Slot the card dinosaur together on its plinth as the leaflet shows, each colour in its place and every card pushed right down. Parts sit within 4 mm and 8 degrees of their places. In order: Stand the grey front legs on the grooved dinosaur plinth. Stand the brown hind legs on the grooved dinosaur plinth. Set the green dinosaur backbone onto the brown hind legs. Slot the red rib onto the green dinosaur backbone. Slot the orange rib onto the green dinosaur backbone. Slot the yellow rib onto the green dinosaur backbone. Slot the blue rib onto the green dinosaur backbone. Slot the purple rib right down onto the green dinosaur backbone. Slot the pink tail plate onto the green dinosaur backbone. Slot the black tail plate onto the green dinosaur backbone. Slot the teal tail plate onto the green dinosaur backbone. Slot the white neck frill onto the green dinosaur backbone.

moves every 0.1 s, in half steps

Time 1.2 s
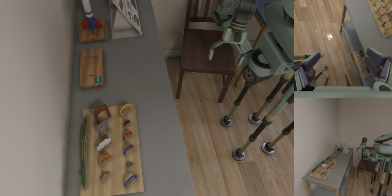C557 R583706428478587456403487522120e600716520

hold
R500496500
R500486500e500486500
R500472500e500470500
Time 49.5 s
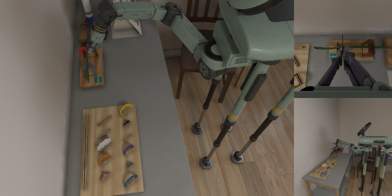C557 R424719462451587494489501599002e527701506

R502530500
R500546500
R500552500
R500544500e504534506
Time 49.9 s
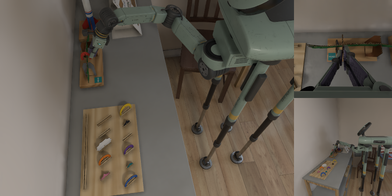C557 R424728462451587494489501599002e528706507

R500532500
R500522500
R500514500
R500512500
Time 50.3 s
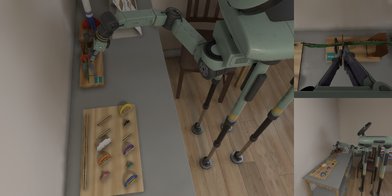C557 R424733462451587494489501599002e528710508

R500512500
R500512500
R500512500
R500512500
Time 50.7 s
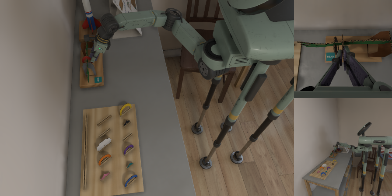C557 R424735462451587494489501599002e529711508

R500514500
R500514500
R500512500
R500508500
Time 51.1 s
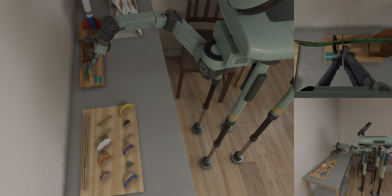C557 R424738462451587494489501599002e529713508

hold
hold
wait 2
R500500500500500500510
R500500500500500500504
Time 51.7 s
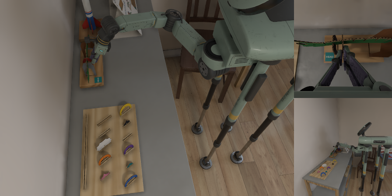C557 R424738462451587494489501599002e529713508

hold
hold
hold
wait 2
R500488500
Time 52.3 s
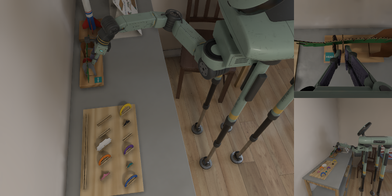C557 R424738462451587494489501599010e529713508

R500474500
R500454500
R500436500
R500424500
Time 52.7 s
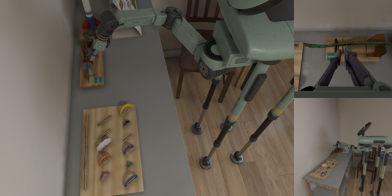C557 R424729463451587494489501599010e528708507

R502422496500500500514
R505446482
R507470459
R513480431500498500500
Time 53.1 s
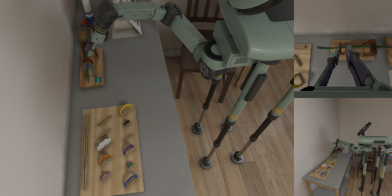C557 R425717458451587494489501599024e526700505

R517480406
R518482394500498500500
R517484390
R517486386500496500500
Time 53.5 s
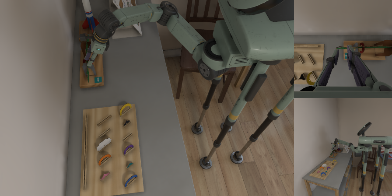C557 R428713437451587493488501599024e519695499

R515488388500494500500e452482454
R515492386500488498500
R513500389500484498500
R517516390500476500500
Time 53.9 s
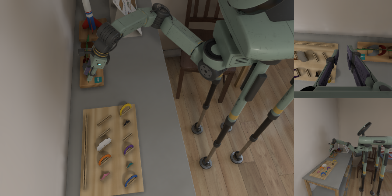C557 R431712413452587490480500598024e509691489

R521530392500470502500
R526538400498470502500
R532542397498470502500
R534540399498474502500
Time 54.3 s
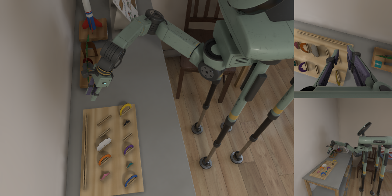C557 R436719391454587480460500592024e501694481

R534538397498476502500
R534534399498480500500
R534534399498482500500e465516445
R534532399498482502500e465518437
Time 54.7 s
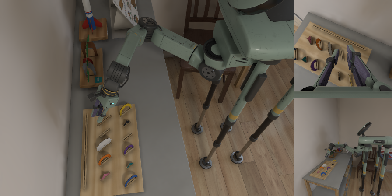C557 R444727368457586472446500584024e494696470

R534532399498482502500
R534530397498484502500
R533530405500486502500
R526526424500488500500
